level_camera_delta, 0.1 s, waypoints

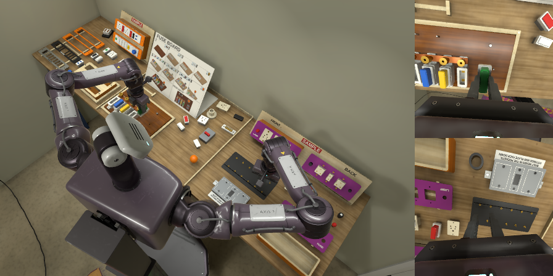R 245 1139 501, -1 100 0, -89 0 45, 24. L -326 1149 897, 1 100 0, 75 -1 -66, 17. Base. Camera 1270, 0 85 53, 100 0 0

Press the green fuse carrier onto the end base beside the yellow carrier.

R499500500500500500500 L433512516500496501483 B500500500
